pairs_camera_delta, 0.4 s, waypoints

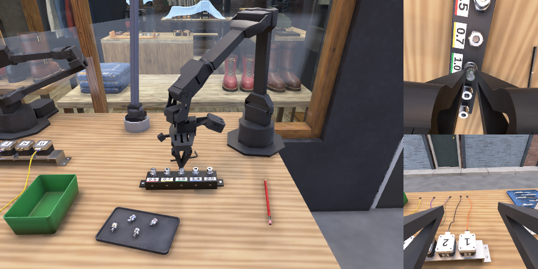R -775 -112 744, 0 70 -71, -100 -3 -3, 66. L -55 79 702, -1 88 48, -12 -48 87, 11. Camera 476, 1 -88 -48

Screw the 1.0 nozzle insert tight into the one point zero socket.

R: position x=+0 y=+0 z=+0 rotation rx=+0.0 ry=+0.1 rz=-0.1 | L: position x=+0 y=+1 z=-1 rotation rx=-0.5 ry=+42.6 rz=+23.5 grip=-4
